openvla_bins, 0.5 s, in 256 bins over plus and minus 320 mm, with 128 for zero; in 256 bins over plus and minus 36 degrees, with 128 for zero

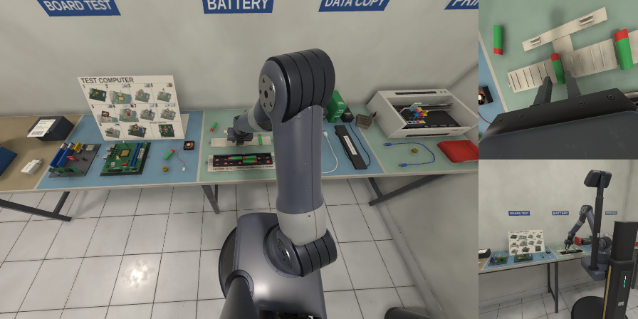R -9 -95 813, -13 16 98, 99 2 12, 28. Base. Head 5 58. Camera 1480, 0 -53 -85

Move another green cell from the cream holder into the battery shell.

128 131 133 128 128 128 33 128 128 128 128 128
